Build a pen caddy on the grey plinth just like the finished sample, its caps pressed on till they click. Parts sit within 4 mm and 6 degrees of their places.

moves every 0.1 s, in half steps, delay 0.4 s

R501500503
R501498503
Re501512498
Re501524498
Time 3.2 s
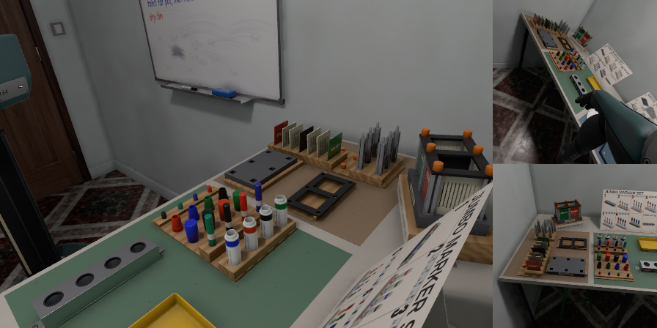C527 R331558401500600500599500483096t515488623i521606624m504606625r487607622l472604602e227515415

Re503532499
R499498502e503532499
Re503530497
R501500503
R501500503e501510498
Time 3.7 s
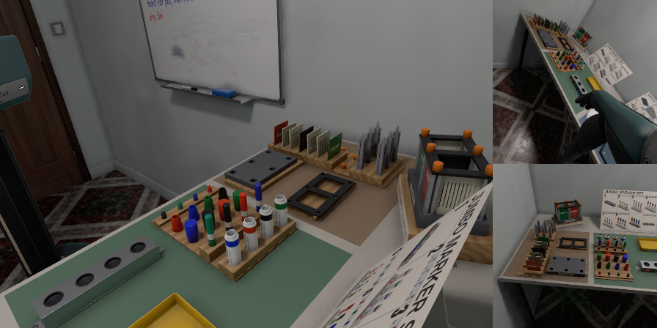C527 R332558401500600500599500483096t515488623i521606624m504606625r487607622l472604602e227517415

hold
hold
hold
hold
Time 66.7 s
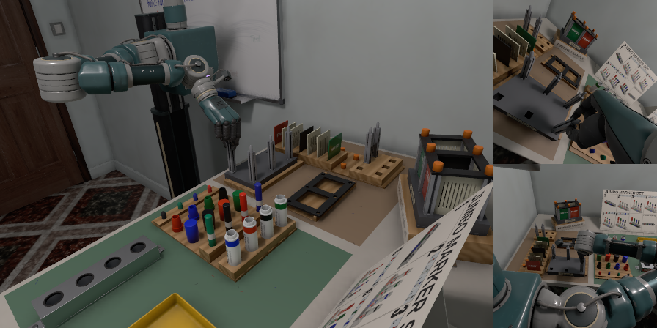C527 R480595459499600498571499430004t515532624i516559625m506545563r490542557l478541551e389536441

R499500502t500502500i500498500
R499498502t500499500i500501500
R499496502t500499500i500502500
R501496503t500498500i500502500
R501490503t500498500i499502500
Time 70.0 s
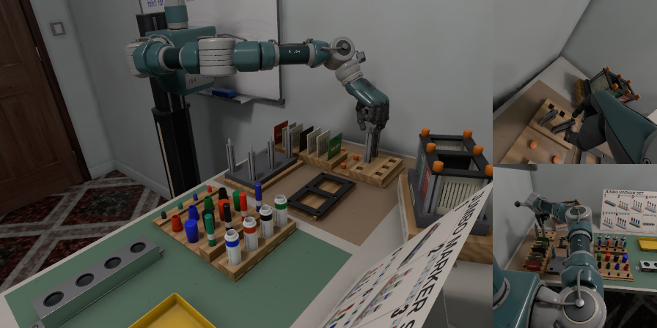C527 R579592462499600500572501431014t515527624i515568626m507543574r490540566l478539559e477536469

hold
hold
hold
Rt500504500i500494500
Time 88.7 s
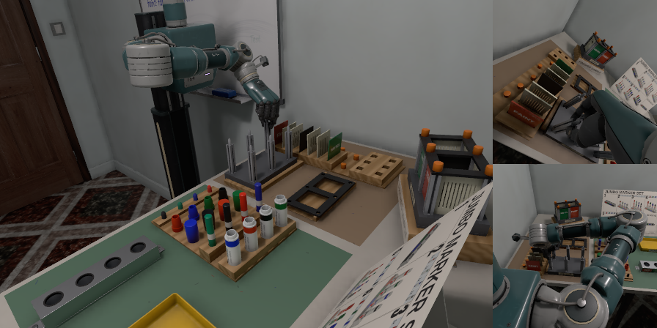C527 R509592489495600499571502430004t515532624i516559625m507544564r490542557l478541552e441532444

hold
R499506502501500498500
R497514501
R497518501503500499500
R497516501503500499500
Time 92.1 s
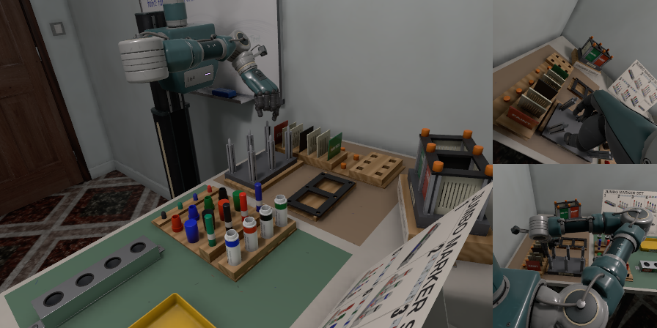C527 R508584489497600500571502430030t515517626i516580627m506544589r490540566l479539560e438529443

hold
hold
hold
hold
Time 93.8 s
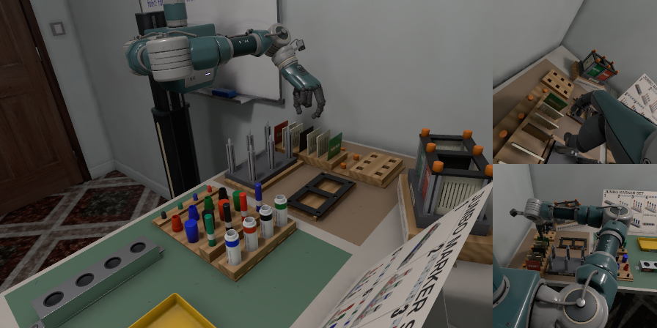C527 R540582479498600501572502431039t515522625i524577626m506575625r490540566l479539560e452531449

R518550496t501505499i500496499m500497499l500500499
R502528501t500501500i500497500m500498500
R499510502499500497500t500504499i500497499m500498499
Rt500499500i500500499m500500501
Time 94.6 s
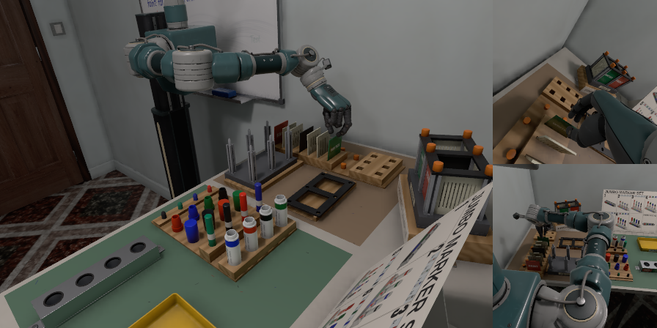C527 R557595473500600500573500431012t515533624i524561625m506561625r490540566l478539559e463539455

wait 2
R500512504
R500526504
R500532504
R499528504
R499516504
hold
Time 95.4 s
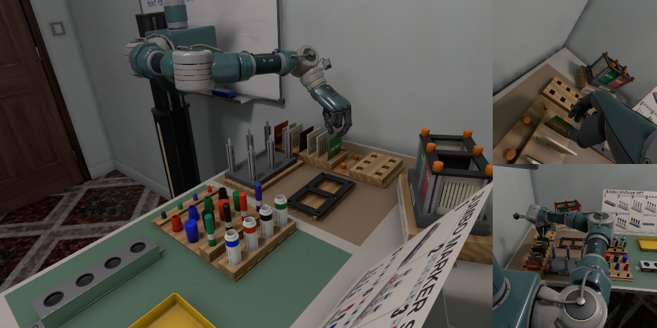C527 R557596473500600500572500431015t515532624i524562625m506562625r490541566l479539560e463540455

R501500503
hold
Rt500502500i500497500m500498500
Rt500504500i500495500m500496500
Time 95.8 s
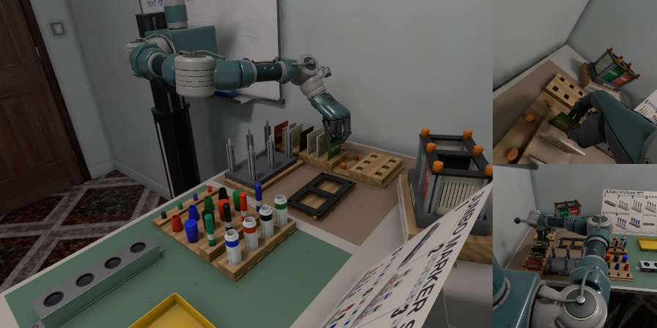C527 R557602473500600500573500431015t515532624i524562625m506562625r490541566l479539560e463543456

Rt500504500i500495500m500496500
Rt500504500i500494500m500495500
Rt500504500i500494500m500495500
Rt500504500i500494500m500495500
Rt500504500m500495500
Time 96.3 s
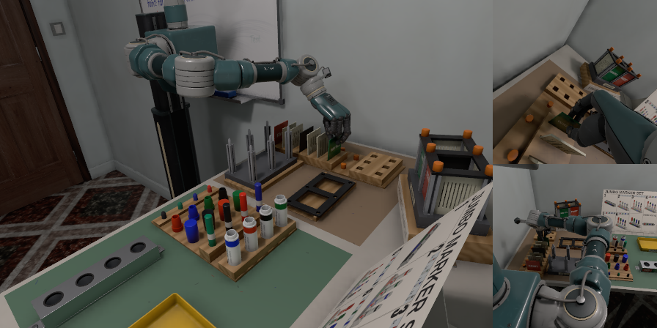C527 R558602473500600500573500431009t515535624i524559626m506559625r490541566l479539560e464543456

Rt500503499i499498499m500499500l500500499
Rt501508497i499496498m500499498r500500498l500500498
Rm500499498r500500497l500500497
Rt501509497i499494498m500496498
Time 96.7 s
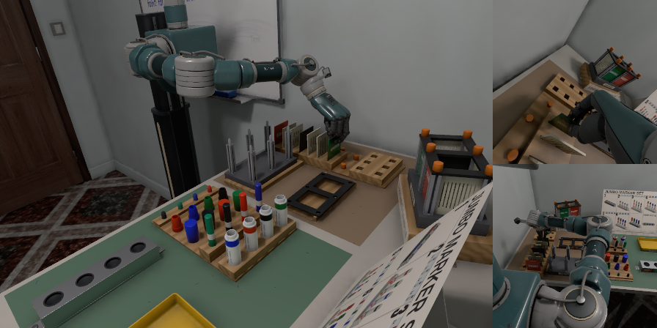C527 R558602473500600500573500431001t515538625i524553626m506554625r490541566l479539560e464543456

Rr500500497l501500497
R499496504r500500497
R499478504l500500498e501482498
R499458502r499500497l500500498
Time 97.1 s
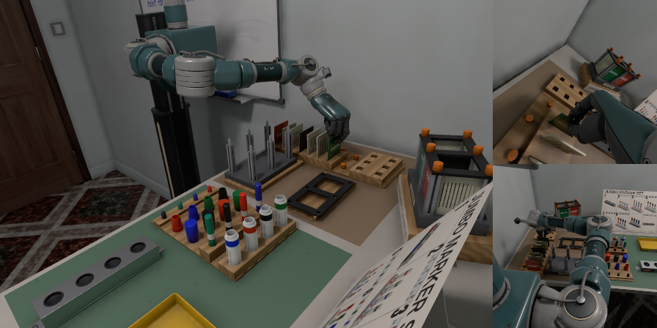C527 R558602473500600500572500431000t515539624i524553626m507554625r491540563l479539557e464543456

R499436502
R499424504r500501498l500501498
R499404504
R494392504e493444502
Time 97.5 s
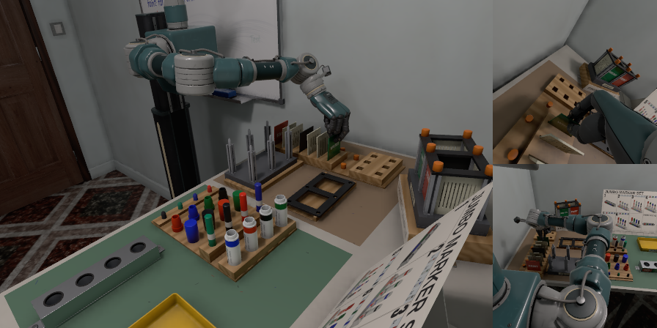C527 R558599473500600500572500431000t515539624i525552626m507553625r491540560l479539555e463542456

R474394507r499501499l500501499e481440495
R446408512498498499500
R415438515
R393464518498500499500
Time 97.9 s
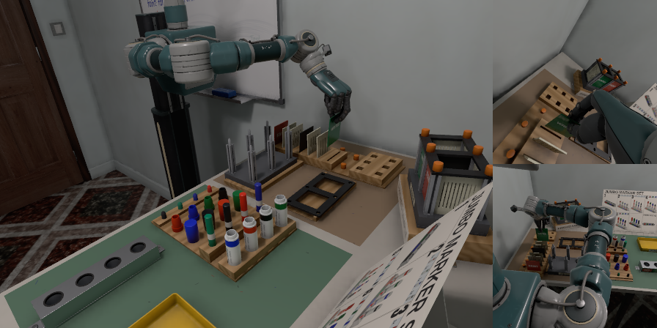C527 R557583473500600500573500431000t515539624i524552626m507553625r490541558l479540553e463534455

R383482520498502499500
R383486522e422486469
R385486523497500501500e422486473
R385486523497500501500e421488477
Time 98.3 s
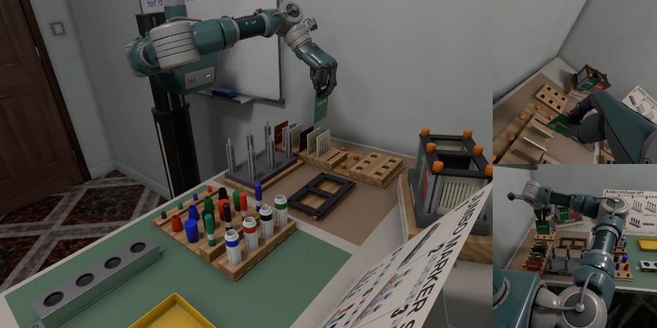C527 R545566475501600499573499432000t515539624i524552626m507553625r490542557l478541552e455524452

R385492521498500499500e422494481
R392500520e423498484
R423520516
R460536511499500502500
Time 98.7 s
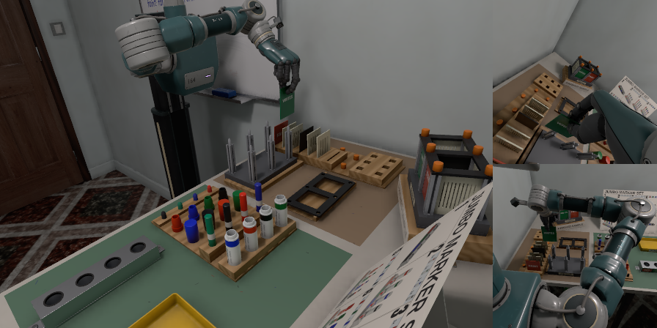C527 R521562479503600497573496431000t515539624i524552626m507553625r490542557l478541552e439521445

R487532506
hold
hold
hold
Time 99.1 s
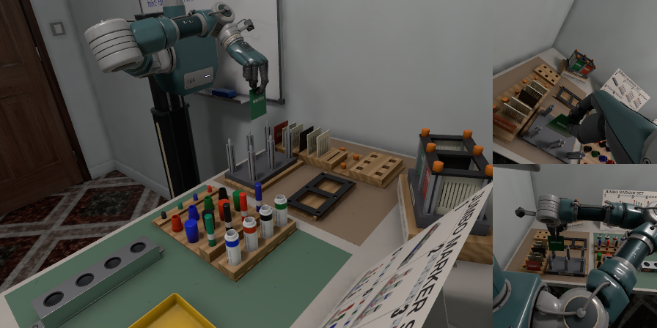C527 R502564482504600497573495431000t515539624i524552626m507553625r490542557l478541552e425521441

hold
hold
hold
hold
R501502503500504500500
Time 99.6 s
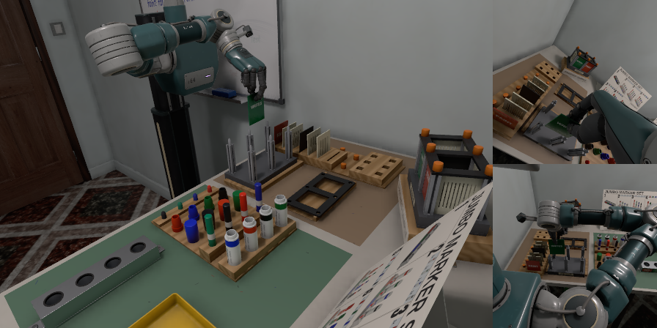C527 R501567482503600496573495431000t515539624i524552626m507553625r490542557l478541552e424523441

R503504503501508498500
R504508501499510497500
R502510501499508497500
R501516503t502509497m499496498r500501499
R500522504
R500524504
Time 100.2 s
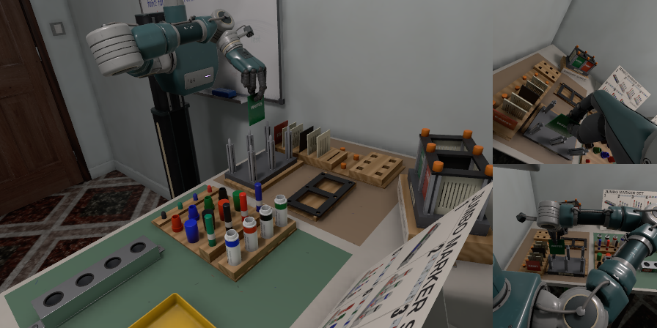C527 R501567482503600497571495429000t515539624i524552626m507553625r490542557l478541552e425523441

R499522504
R499520504
R499518504
R501510503
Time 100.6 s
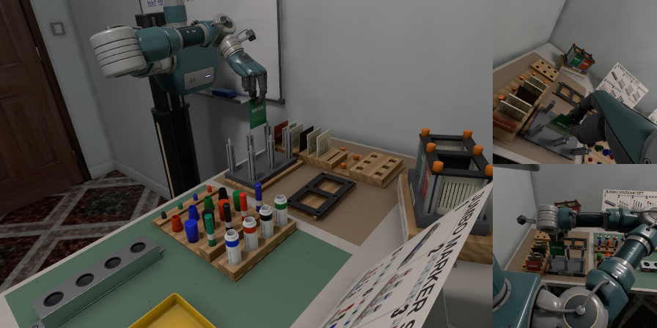C527 R502571482504600496568494427000t516539624i524552626m506553625r490542557l478541552e426524441

hold
hold
hold
hold
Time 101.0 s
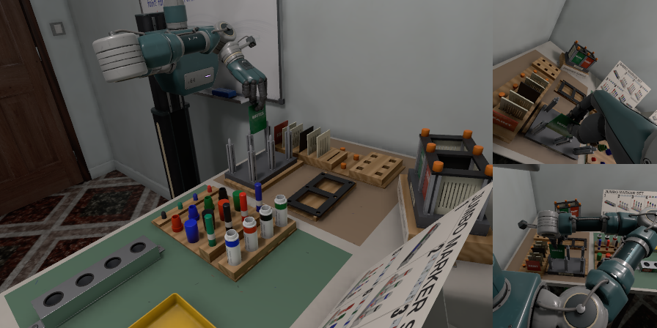C527 R502575482504600496568494427000t516539624i524552626m506553625r490542556l478541552e427527440

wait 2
R499524504
R499548504
R501568503e500534494
R501570503e503534497
R500562504501500498500
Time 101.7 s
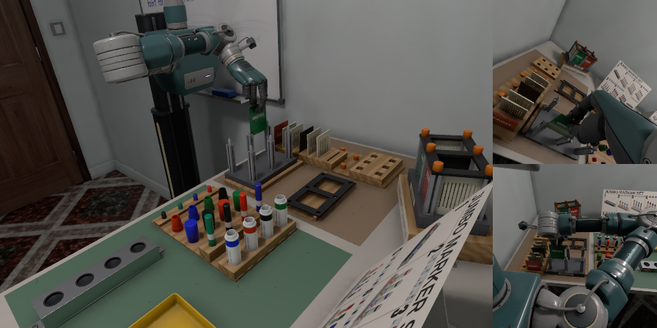C527 R502576482504600496568494427000t516539624i524552626m506553625r490542556l478541552e427527440

R499550504
R499534502
R501524503
hold
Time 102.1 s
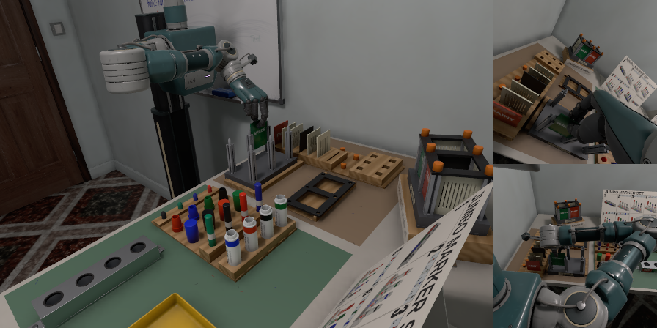C527 R502590482504600496568494427000t516539624i524552626m506553625r490542556l478541552e428534440

hold
R499500504
hold
Rt502506498i498496499m500497499
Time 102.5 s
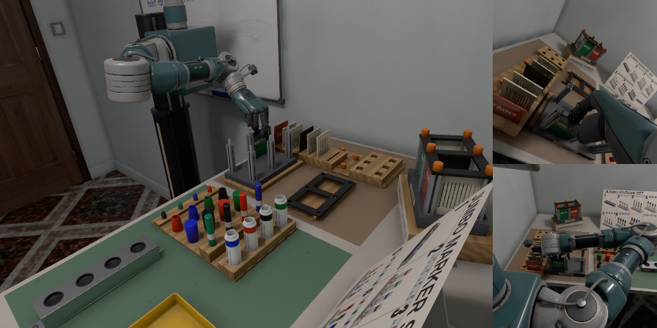C527 R502596482505600496568494427000t515539624i524552626m506553625r490542556l478541552e428539440

Rt501502500i499499500m500499500
R499498502t500499500i500501500m500501500
Rt500499500m500501500
R501498503t500498500i501502500m500502500
R501496503t500498500i500503500m500503500
R501490503t500495500i500507500m500506500r500499501l500499501
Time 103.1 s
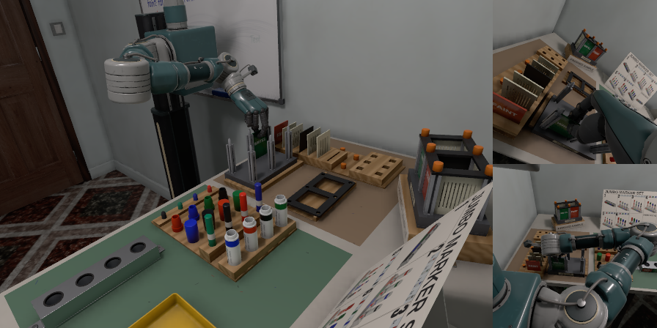C527 R502596482505600496568494427000t515538625i524552626m507554625r490542556l478541552e428539440

R499470502i500508500m500506500r500499504l500499504
R503448503l500499503
R523432502500498500500t500499500i499502500r500499507l501498503e507456505
R546430502501498503500r500499505l501498503
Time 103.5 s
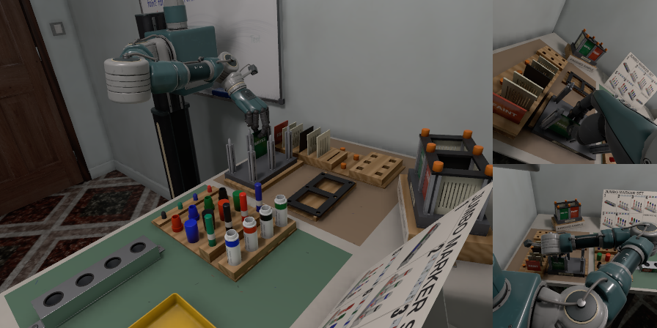C527 R502596482505600496568494427005t515535625i524555626m507556625r490542556l478541552e428539440

R579452500501496503500r500499504
R604482501501496503500r500500502
R616498498501496503500l500500501
R616500498501496503500e577500529
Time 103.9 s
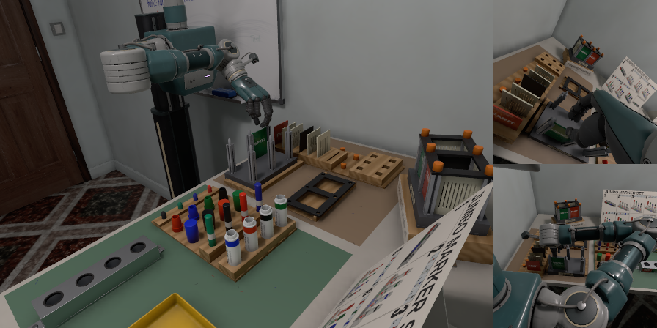C527 R505585481505600497569494427015t515532624i524562626m507562625r490541563l478539556e428534440

R616502498501496503500l500501501e578498536
R611508499501496503500
R596536500502498501500l501501501
R573562499502498501500
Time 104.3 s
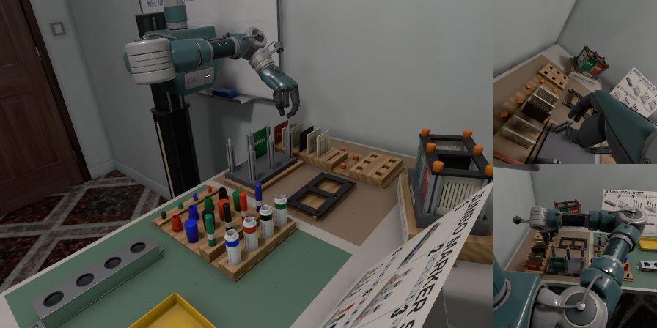C527 R526581481502600498571497429015t515532625i523561626m507562625r490540566l478538558e442530444

R540572500
R515560501
R501536503
hold
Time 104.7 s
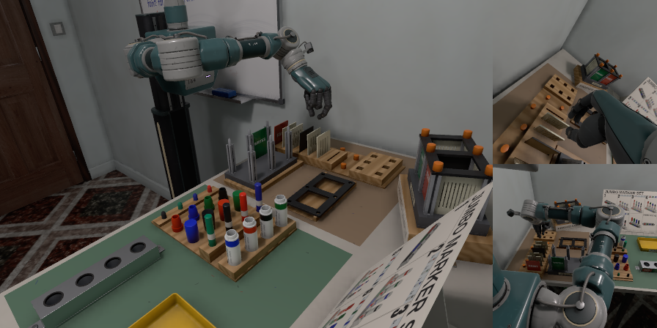C527 R547586481499600500572501431015t515532625i523561626m507562625r490540566l479539559e457532452

hold
hold
hold
hold
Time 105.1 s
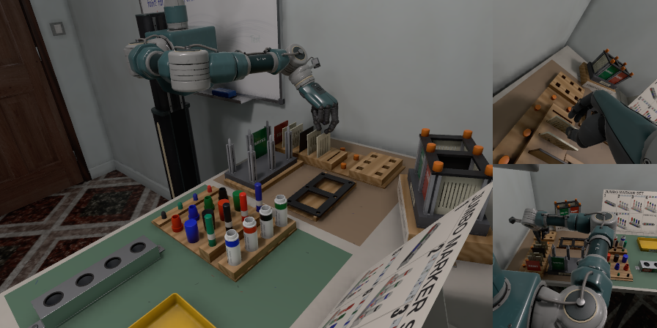C527 R550596480499600500572500431015t515532625i523561626m507562625r490540566l479539559e461539454

R499500502
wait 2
R501512503e500502500
R501524503500498500500e500506500
R499530502
R499524502
R499514502
